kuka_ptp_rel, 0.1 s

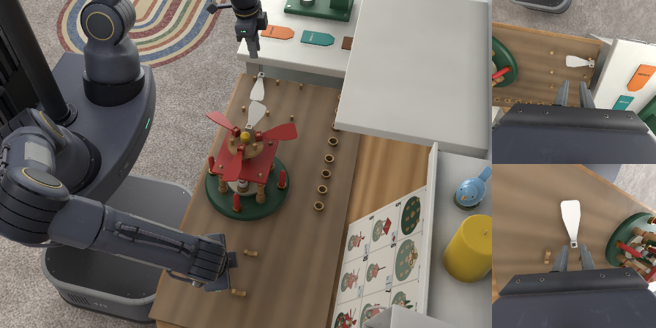R joints 37 45 25 95 -20 46 -25, 473 -261 66, -1 39 -92, -35 86 37, 22. L joints 6 14 -8 117 -25 39 6, 404 311 173, 14 0 -99, -5 100 -1, 20. Torso joints 452. Base. Camera 672 -711 1106, -17 56 -81, 97 25 -3

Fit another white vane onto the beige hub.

L: PTP_REL {A1 0.47, A2 0.57, A3 -0.29, A4 0.16, A5 -0.14, A6 -0.98, A7 -0.55}
